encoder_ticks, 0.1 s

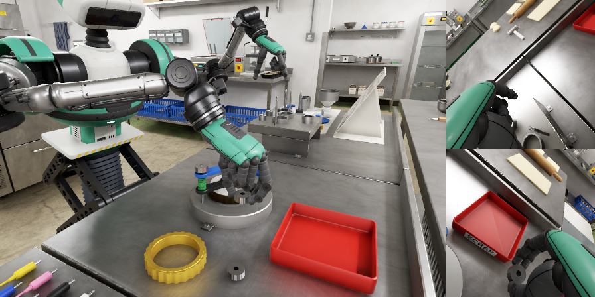R joints 98 36 -80 80 -115 66 -144, 679 -131 123, 0 1 -100, 98 18 0, 23, tips 14 26 124, 24 64 126, 7 65 125, -10 42 58, -21 41 53. L joints 49 76 0 116 77 -96 25, 469 376 266, 0 0 -100, -100 0 0, 72, tips 15 12 123, 15 -105 124, 6 -44 75, -10 -41 66, -21 -39 60. Torso joints 182. Base. Camera 905 -506 369, -55 76 -35, 81 58 0
3160,2456,1137,2955,738,2795,413,23,14,26,124,24,64,126,7,65,125,-10,42,58,-21,41,53,2602,2910,2045,3366,2925,957,2335,72,15,12,123,15,-105,124,6,-44,75,-10,-41,66,-21,-39,60,182,0,0,2048

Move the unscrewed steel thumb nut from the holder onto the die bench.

3113,2464,1117,2954,704,2742,425,8,15,31,123,23,59,124,7,63,124,-10,42,58,-21,41,53,2601,2910,2047,3366,2925,957,2335,72,15,12,123,15,-106,124,6,-43,75,-10,-41,67,-21,-39,59,182,0,0,2048
